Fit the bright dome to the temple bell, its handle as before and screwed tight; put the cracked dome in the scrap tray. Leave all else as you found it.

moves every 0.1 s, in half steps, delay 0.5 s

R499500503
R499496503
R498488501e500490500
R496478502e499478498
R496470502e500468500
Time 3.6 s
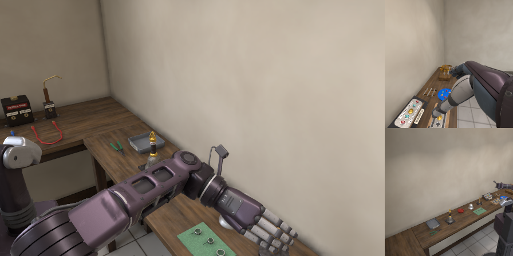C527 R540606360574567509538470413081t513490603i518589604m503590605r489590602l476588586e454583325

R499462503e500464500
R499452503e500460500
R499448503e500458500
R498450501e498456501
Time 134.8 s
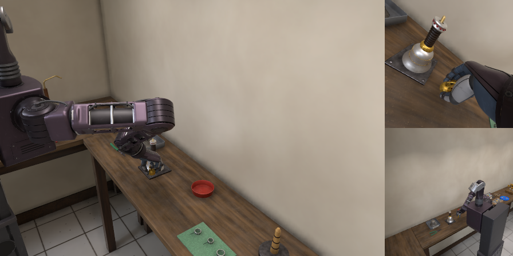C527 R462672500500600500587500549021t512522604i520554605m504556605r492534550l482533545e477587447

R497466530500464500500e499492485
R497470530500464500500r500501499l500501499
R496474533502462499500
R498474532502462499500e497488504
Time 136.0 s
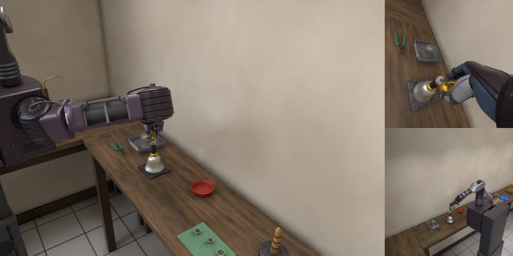C527 R461646520499600500523500597021t512522604i520554605m504556605r492535547l482535543e476576439

R498506501500498500500
hold
hold
hold
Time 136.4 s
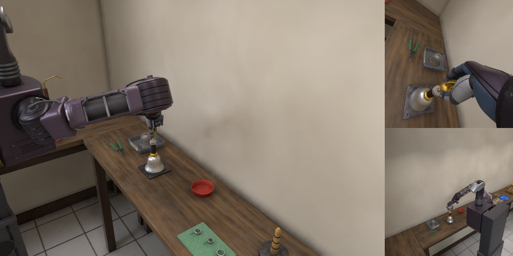C527 R461646526499600500499500600021t512522604i520554605m504556605r492535547l482535543e475572444

hold
R496500500
R493502499
R493506499
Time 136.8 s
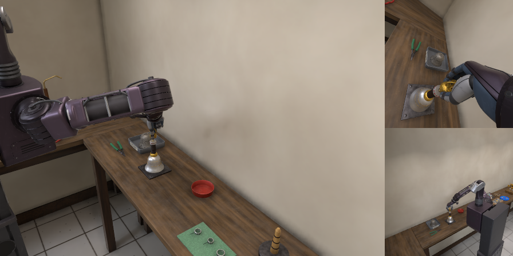C527 R461648527500600500496500600021t512522604i520554605m504556605r492535547l482535543e475573446

R496508500
R498508501
R498508501
R497508499
R497508499
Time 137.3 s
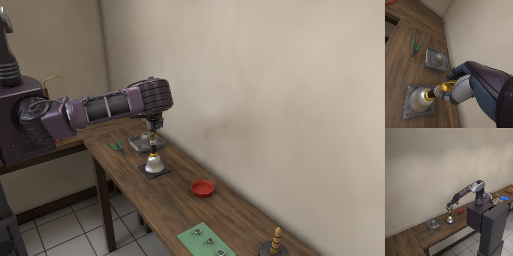C527 R461648527500600500496500600021t512522604i520554605m504556605r492535547l482535543e475574446

R497506499
hold
R497498499
hold
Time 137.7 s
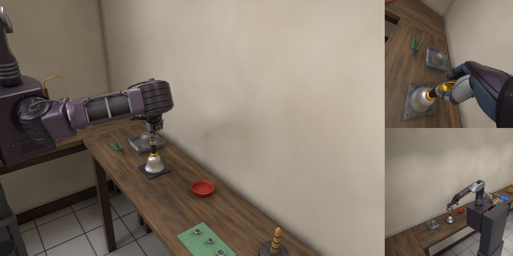C527 R461650527500600500496500600021t512522604i520554605m504556605r492535547l482535543e475575446

hold
hold
hold
hold
R498500501500504500500
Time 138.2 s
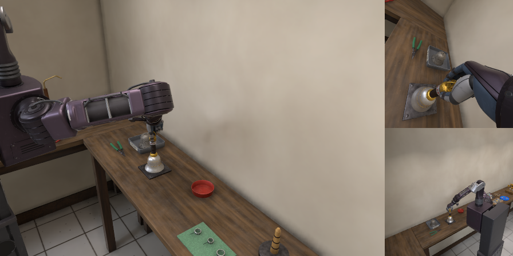C527 R461651527500600500496500600021t512522604i520554605m504556605r492535547l482535543e476576446

R499500503499512498500
R497502499499544498500e507542492
R497502499500578500500
R502500499502598499500
R499500503500606500500e490516561
R497500504500610500500e480480586
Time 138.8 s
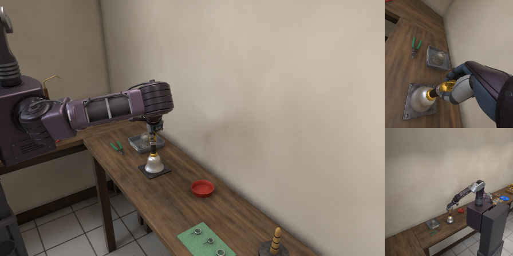C527 R461651527499600500497500600021t512522604i520554605m504556605r492535547l482535543e476576446

R496500502499612498500e461448611
R497500499499612498500e446434616
R497500499499610498500e434434609
R499500498497612499500e422440604
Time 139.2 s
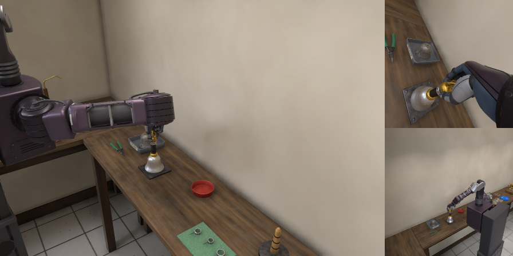C527 R461651527500600500545500589020t512522604i520554605m504556605r492535547l482535543e476584447

R499500498497612499500e422456590
R497500499499610498500e428476576
R497500499500606500500t504526490i498486495m500487494r499501500e434488564
R496498502500578500500t502512497i499494498m500494498r500501500e452496542
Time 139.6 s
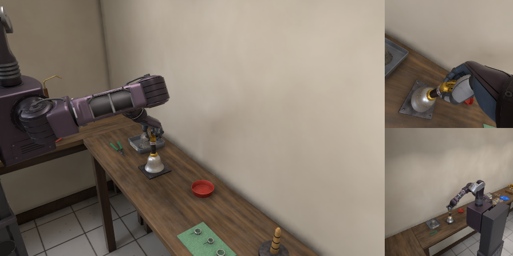C527 R461651527499600501596500529020t512522604i520554605m504556605r492535547l482535543e469576468

R496498502500532500500t500499500i500501500m500501500r500499500
R497500499500476500500t500498500i500503500m500502500r500499500
R498500496500426500500t500496500i500504500m500504500e513474478
R496498497500398500500t500495500i499506500m500506500r500500501l500500501e526470462
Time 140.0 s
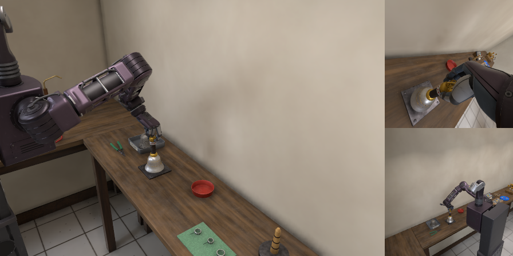C527 R461651527500600500586500448020t512522604i520554605m504556605r492535547l482535543e454566487

R497498499500390500500t501496500m501504500r500499505l500498504e543484447
R497500499498390501500t501498500r500499504l500499503e566508427
R498500501500392500500t501500500i500501500l501499505e569514419
R498500501503390501500t500501500r500500502e568522408
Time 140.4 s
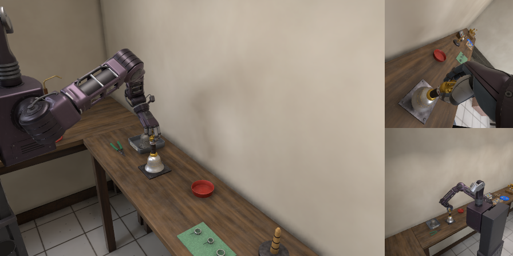C527 R461651527500600500569500428025t512520604i521556605m504558605r492535547l482535542e448565492

R496498500501392502500l501499503e572544393
R497500499500392500500r500500502e570566380
R500500500502390499500r500500502l500500501e553566386
R502500499502394499500l500500501e528534417
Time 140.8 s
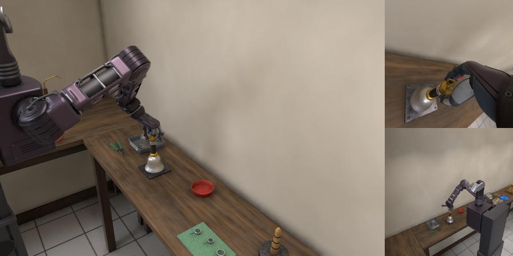C527 R461651527500600499600500498034t512515604i520562605m505562605r492534551l481534545e457562481

R500502500500398500500r500500502
R499498503501424502500
R500496504503462501500e493476504
R501498502502488499500t500505500i500495500m500495500e500500496
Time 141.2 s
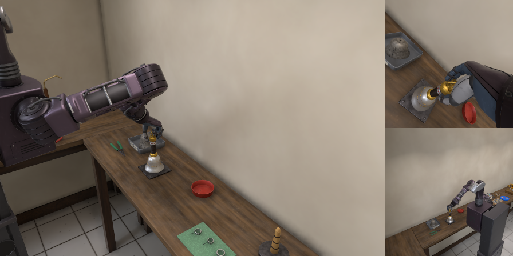C527 R460651527500600499569501572034t512516604i520562605m505562605r492534553l482533549e472571459

R500500500500496500500e504508494
R500500500500498500500t500505500i500495500m500495500e504508494
R498500501500496500500t500499500i500495500m500495500e504510494
Rt500501500i500499500m500499500e503510496
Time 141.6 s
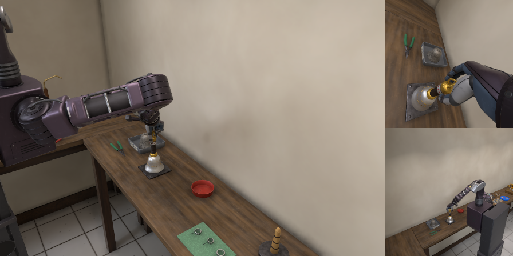C527 R461652527500600500505500600034t512516604i520562605m505562605r492534555l482533550e474570450

R498500501500496500500t501512497i499495498m500495498r500500499l500500499
R495502498498516501500t502524492i499491497m500491496r500500497l500500498e508528485
R495500498497552499500t503530488i498486495m499488494l501500498e515564477
R499498498499578498500r500500498l501500498
